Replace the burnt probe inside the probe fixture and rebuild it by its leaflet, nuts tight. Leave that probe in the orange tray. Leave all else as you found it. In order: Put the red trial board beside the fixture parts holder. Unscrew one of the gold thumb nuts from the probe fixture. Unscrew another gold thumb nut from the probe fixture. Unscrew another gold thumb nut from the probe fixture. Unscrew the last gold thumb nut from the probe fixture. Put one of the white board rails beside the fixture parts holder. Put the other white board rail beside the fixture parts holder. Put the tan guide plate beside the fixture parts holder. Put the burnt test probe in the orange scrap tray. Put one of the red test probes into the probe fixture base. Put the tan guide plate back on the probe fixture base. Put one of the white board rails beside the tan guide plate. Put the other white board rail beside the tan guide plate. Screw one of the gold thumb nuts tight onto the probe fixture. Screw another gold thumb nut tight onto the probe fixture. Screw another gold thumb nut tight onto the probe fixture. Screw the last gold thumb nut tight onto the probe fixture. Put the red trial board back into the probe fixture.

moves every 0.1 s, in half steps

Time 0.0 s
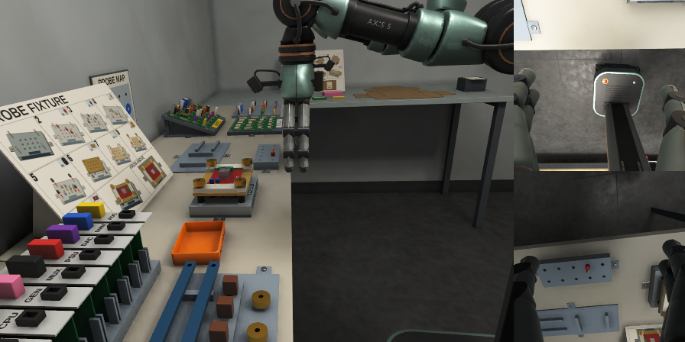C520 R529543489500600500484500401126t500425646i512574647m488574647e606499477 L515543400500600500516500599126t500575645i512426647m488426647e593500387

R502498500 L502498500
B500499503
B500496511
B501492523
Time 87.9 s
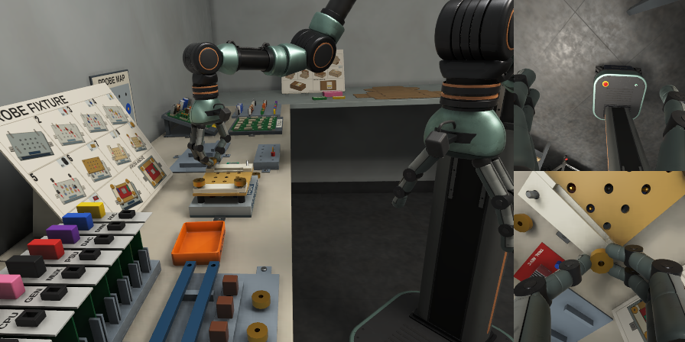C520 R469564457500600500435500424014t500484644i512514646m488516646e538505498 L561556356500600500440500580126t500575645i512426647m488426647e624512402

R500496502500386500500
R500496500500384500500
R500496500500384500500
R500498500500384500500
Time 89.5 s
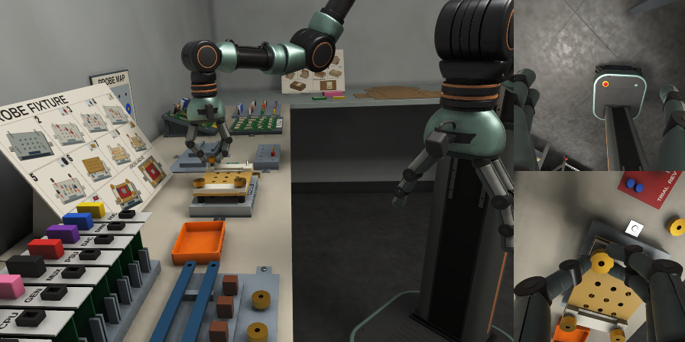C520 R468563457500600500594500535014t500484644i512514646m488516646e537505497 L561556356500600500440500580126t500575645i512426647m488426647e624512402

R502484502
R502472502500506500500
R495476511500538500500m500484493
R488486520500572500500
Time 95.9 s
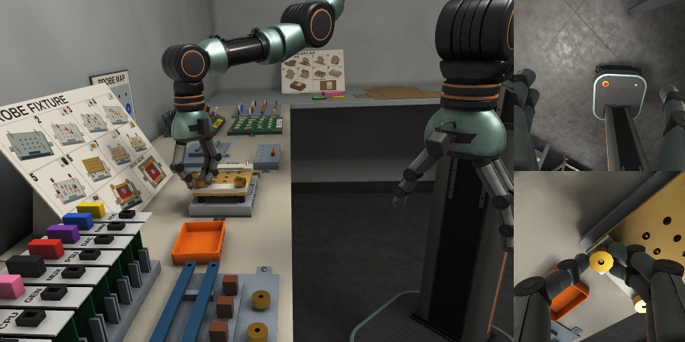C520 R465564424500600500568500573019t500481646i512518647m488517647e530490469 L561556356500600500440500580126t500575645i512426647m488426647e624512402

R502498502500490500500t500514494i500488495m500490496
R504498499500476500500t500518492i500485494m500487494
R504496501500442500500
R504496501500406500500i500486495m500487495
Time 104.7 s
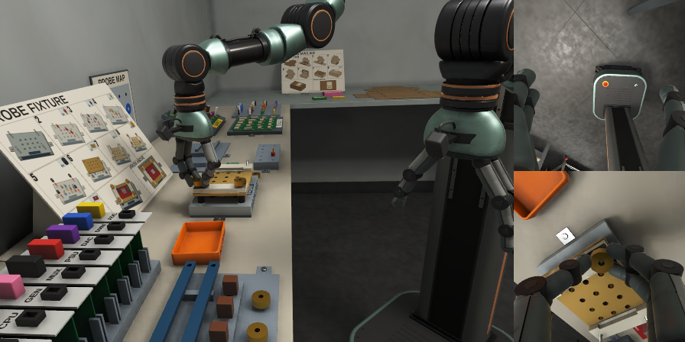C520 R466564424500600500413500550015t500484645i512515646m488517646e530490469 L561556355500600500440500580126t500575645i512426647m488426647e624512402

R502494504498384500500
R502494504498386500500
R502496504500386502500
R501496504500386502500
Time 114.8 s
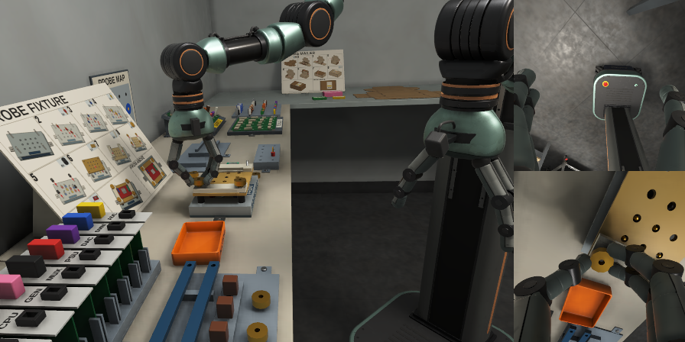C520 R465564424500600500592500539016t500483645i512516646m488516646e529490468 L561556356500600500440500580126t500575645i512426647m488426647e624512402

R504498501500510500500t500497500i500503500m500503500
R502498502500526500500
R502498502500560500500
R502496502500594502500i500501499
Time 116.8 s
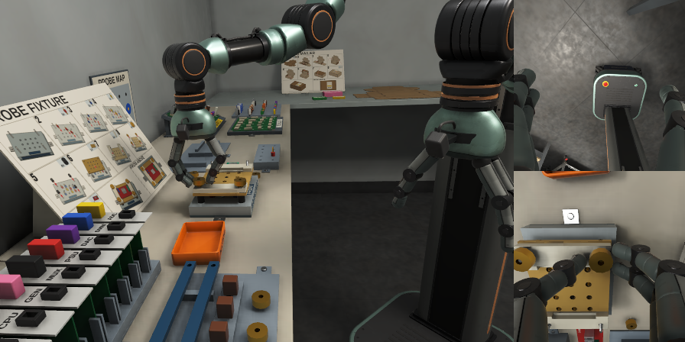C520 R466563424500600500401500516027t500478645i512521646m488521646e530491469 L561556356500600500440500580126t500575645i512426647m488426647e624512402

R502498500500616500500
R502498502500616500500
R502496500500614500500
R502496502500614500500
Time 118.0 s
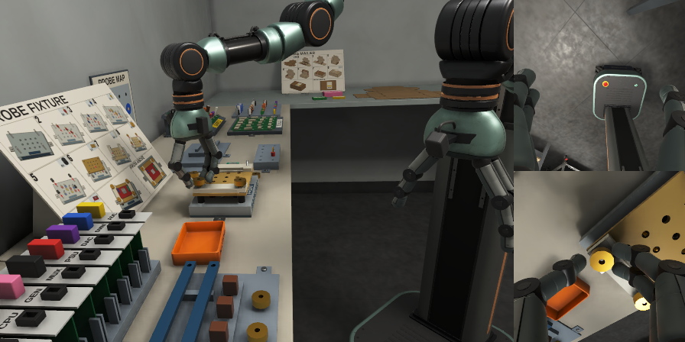C520 R465563423501600500569500572027t500477645i512521646m488521646e529490468 L561556355500600500440500580126t500575645i512426647m488426647e624512402

hold
R504498501
hold
Rt500503500i500496500m500496500
hold
Ri500496500
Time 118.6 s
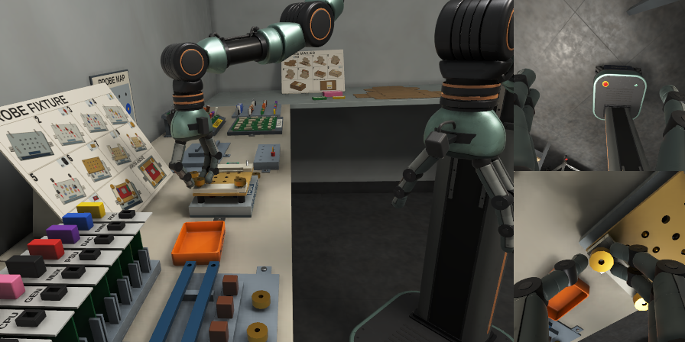C520 R465564424501600500569500572022t500480645i512519646m488518646e530490468 L561556356500600500440500580126t500575645i512426647m488426647e624512402

R502498502500498500500t500503501i500496500m500496500
R502498502500496500500t500503501
R502496502500488502500t500501500i500499500m500499500
R502496502500468502500t500510496i500492497m500492497
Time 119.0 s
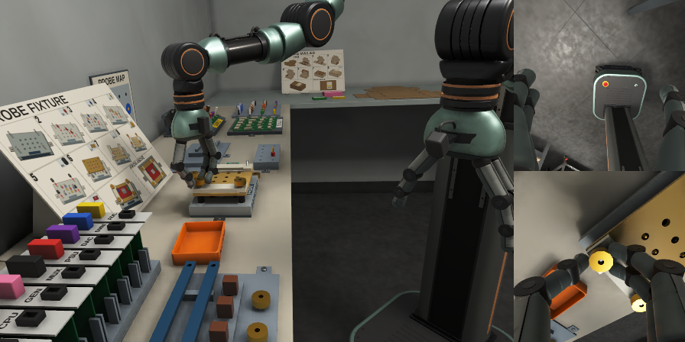C520 R465563424500600500566500575020t500481646i512518647m488517647e530490468 L561556356500600500440500580126t500575645i512426647m488426647e624512402

R504498499500432500500t500519491i500484494m500485494
R504498499500402500500t500521489i500482492m500483493
R504496499498388500500t500522489i500481492m500483493
R504496501498384500500t500521490m500483493
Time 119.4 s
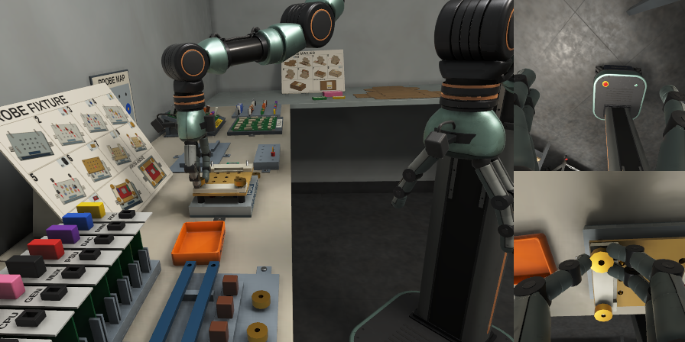C520 R465564423500600500498500600014t500484644i512515646m488515646e530490468 L561556356500600500440500580126t500575645i512426647m488426647e624512402

R504494501500384500500t500522489i500481492m500482492
R504494501500382500500i500480492
R504496501500382500500
R502496502498384500500
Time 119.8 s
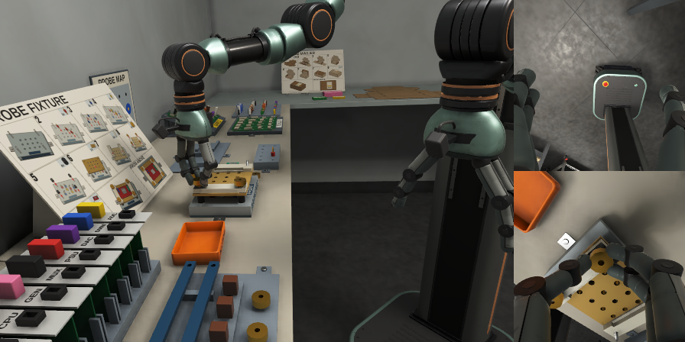C520 R466564424500600500424500564014t500484644i512515646m488515645e530490468 L561556356500600500440500580126t500575645i512426647m488426647e624512402

R502494504498384500500
R502494504498384500500t500522490i500482493m500483493
R502496502500386500500
R502496502500382500500
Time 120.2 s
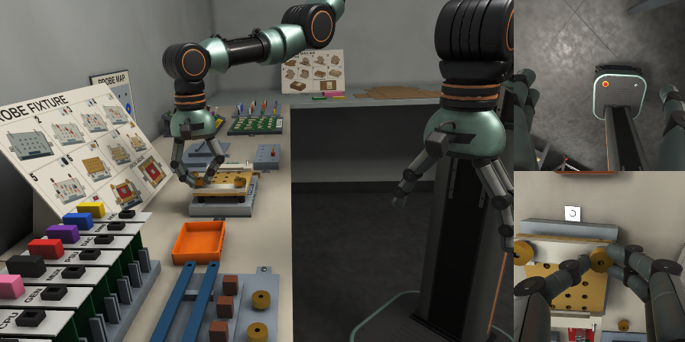C520 R466564424500600500401500486014t500483644i512515646m488514645e530491469 L561556356500600500440500580126t500575645i512426647m488426647e624512402

R502496502500382500500
R502496502498384500500t500521490i500484493m500485494
R502496502500386500500t500519491
R500496502500386500500i500485494m500486495
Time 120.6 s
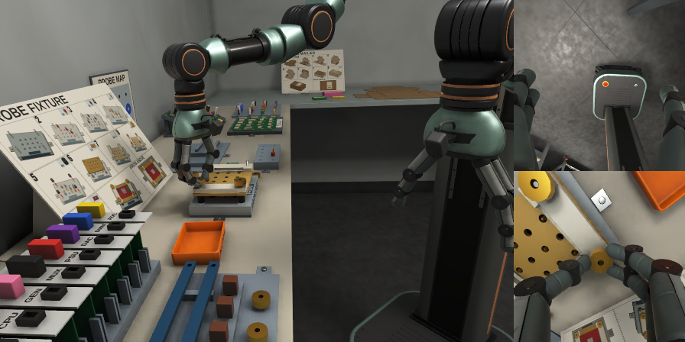C520 R466564424500600500445500416014t500483644i512515646m488514645e530491469 L561556356500600500440500580126t500575645i512426647m488426647e624512402

R500496502500382500500
R500496502500384500500
R500496502500386502500t500518492
R500496500500384500500i500486494m500487495
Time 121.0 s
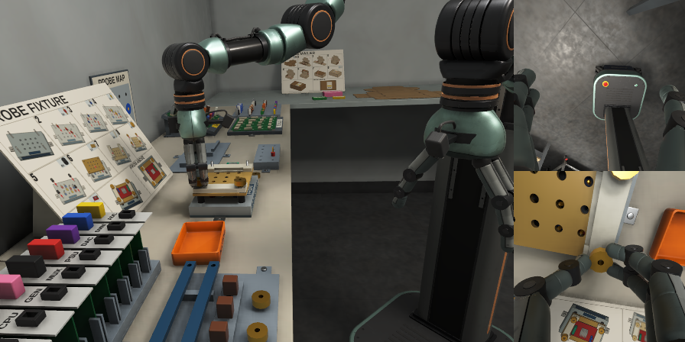C520 R465564424500600500527500404014t500483644i512515646m488514646e530491469 L561556356500600500440500580126t500575645i512426647m488426647e624512402

R500496500500384500500
R500496500498386500500
R502496500498384500500
R502496500500382502500
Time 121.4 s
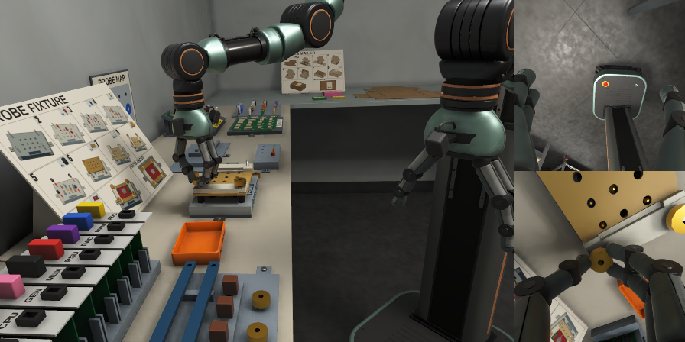C520 R465563424501600500585499448014t500483644i512515646m488514646e530490469 L561556356500600500440500580126t500575645i512426647m488426647e624512402

R502496500500386502500
R502496500500384500500t500517493
R502496500500390500500
R502496500500428500500
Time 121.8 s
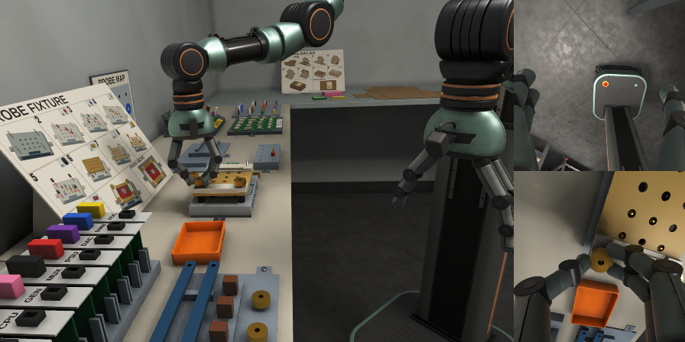C520 R465563424501600500594500534014t500483644i512515646m488515646e529490469 L561556355500600500440500580126t500575645i512426647m488426647e624512402

R502496500500468500500m500487495
Rt500516493
hold
Rt500513495i500489496m500490497
Rt500505499i500496499m500496499
Rt500499500i500501500m500501500
R502496502500502502500t500498500i500502500m500502500
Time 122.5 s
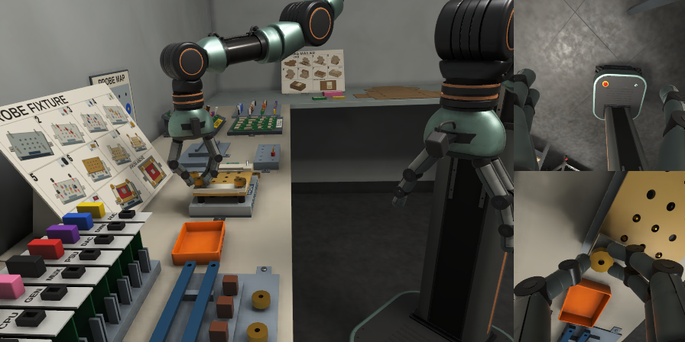C520 R465563424501600500592499540016t500483645i512517647m488516647e529489468 L561556356500600500440500580126t500575645i512426647m488426647e624512402

Rt500497500i500503500m500503500
R504498501500504500500
R504498501500510500500
R504498501500546500500i500501499m500501499
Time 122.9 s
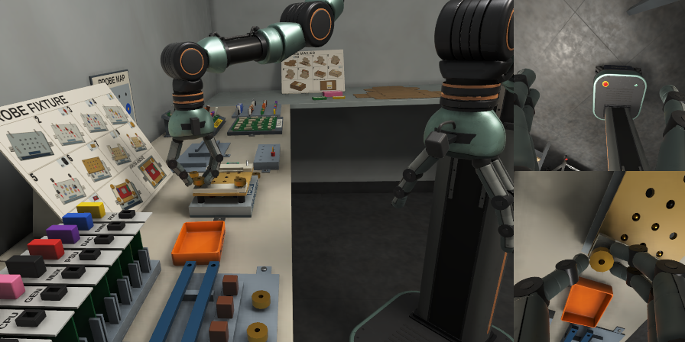C520 R465563424500600500593500537022t500480645i512519647m488519647e530490468 L561556356500600500440500580126t500575645i512426647m488426647e624512402

R504498503500588500500
R502498504500612500500
R502498504500614500500t500499500i500501500m500502500
R502498502500614500500
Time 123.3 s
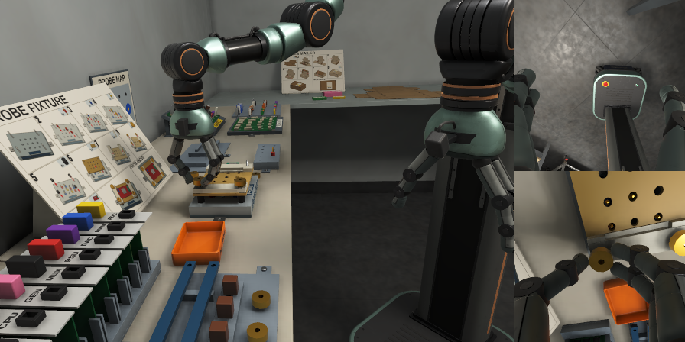C520 R465563424500600500594500465023t500480645i512520646m488519646e530490469 L561556355500600500440500580126t500575645i512426647m488426647e624512402

R504498503500616500500t500498501i500501501m500502501
R504496503500618500500
R504498503500616500500t500499500
R504498501500614500500
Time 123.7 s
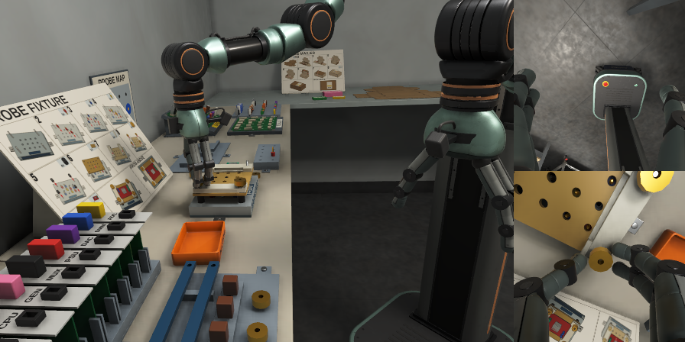C520 R465563424500600500535500406026t500478646i512521647m488521647e530490469 L561556356500600500440500580126t500575645i512426647m488426647e624512402

R504498501500614500500
R504496501500618500500t500499500
R506496501500616500500
R504498499500614500500
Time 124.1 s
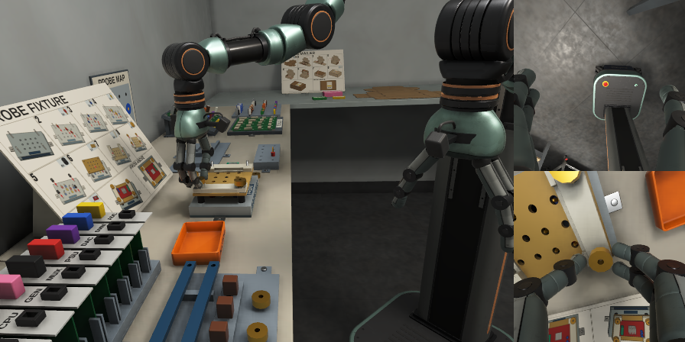C520 R466563424500600500454500411027t500478645i512521647m488522647e530491469 L561556356500600500440500580126t500575645i512426647m488426647e624512402

R504498499500616500500
R504496499500614500500
R504498499500614500500
R502498500500616500500
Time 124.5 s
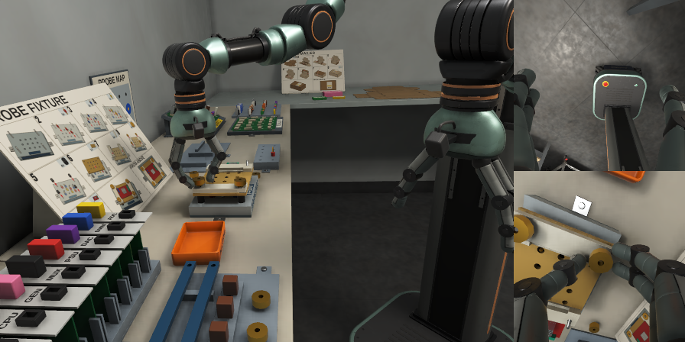C520 R466564424500600500403500476027t500477645i512521647m488522647e530491469 L561556356500600500440500580126t500575645i512426647m488426647e624512402

R502496500500616500500
R502496500500614500500
R502498500500616500500
R502498500500608500500
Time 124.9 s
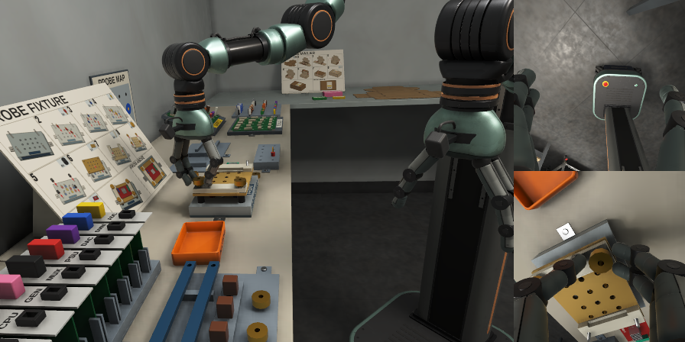C520 R466564424500600500418501558027t500477645i512521647m488522647e530491469 L561556356500600500440500580126t500575645i512426647m488426647e624512402

R502498502500570500500
R502498502500528500500
hold
hold
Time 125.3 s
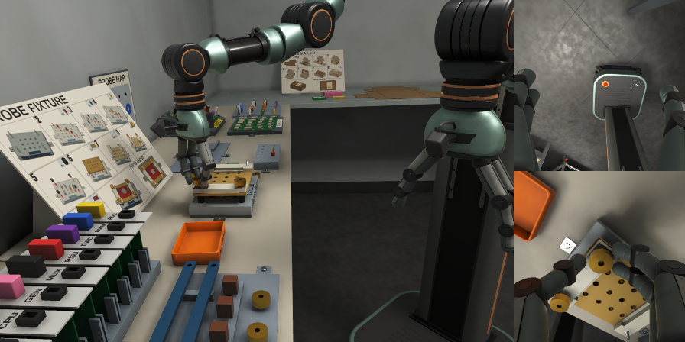C520 R466564424501600500440501580027t500477645i512521647m488522647e530490469 L561556356500600500440500580126t500575645i512426647m488426647e624512402

Rt500503500i500496500m500496500
Rt500505500i500494500m500495500
Rm500495500
R504496501500498500500t500505500i500496500m500495500
R504496501500496500500t500503499i500497499m500497499
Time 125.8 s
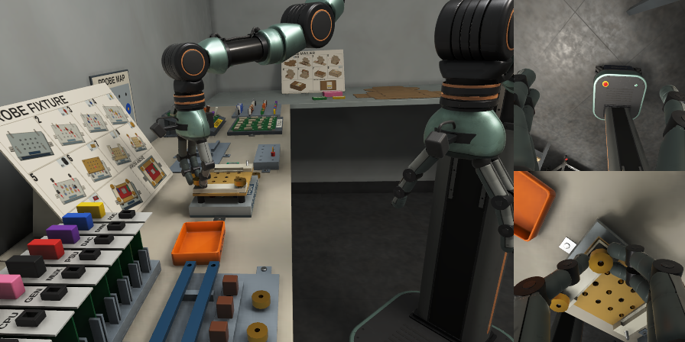C520 R466564424500600500440501580019t500481646i512516647m488518647e530490469 L561556356500600500440500580126t500575645i512426647m488426647e624512402

R504498501500488500500t500509496i500493497m500492497
R504498501500450502500t500515493i500488495m500488495
R504496501500408502500
R504496501500390500500t500515493i500488495m500488495
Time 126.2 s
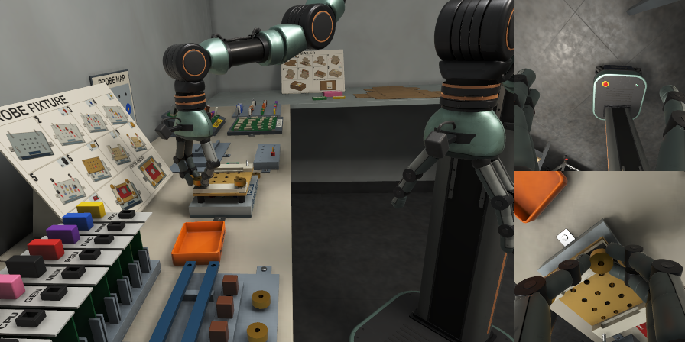C520 R466564424500600500416500554015t500483645i512515646m488516646e531491469 L561556355500600500440500580126t500575645i512426647m488426647e624512402

R502496504500384500500t500516493i500487495m500487495
R502494504500384500500
R502494504500384500500t500517493i500486495m500486495
R502496502500384500500
